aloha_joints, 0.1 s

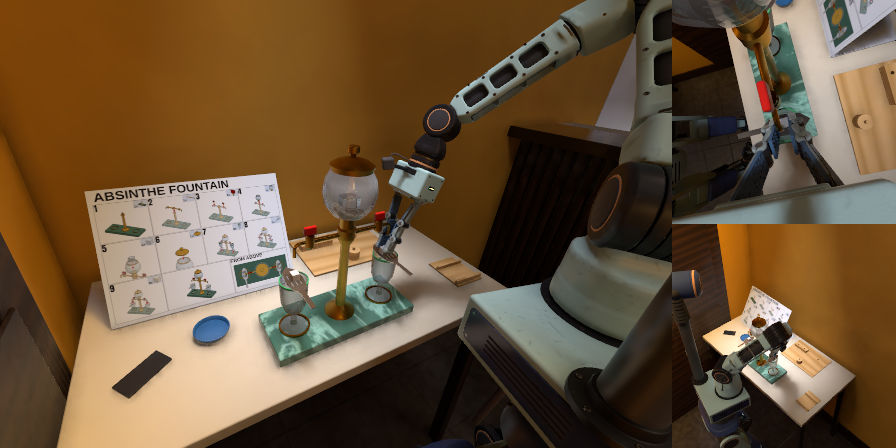R joints 45 42 65 128 -29 35 -66, 377 151 182, -8 35 -93, 97 23 0, 15. Torso joints 392. Base. Camera -164 459 535, 84 -28 -46, -29 -96 6
[0.791, 0.725, 1.132, 2.227, -0.498, 0.619, -1.160, 0.11, 0.392, 0.000, 0.000, 0.000]

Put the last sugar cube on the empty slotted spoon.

[0.798, 0.724, 1.136, 2.226, -0.496, 0.623, -1.164, 0.07, 0.392, 0.000, 0.000, 0.000]
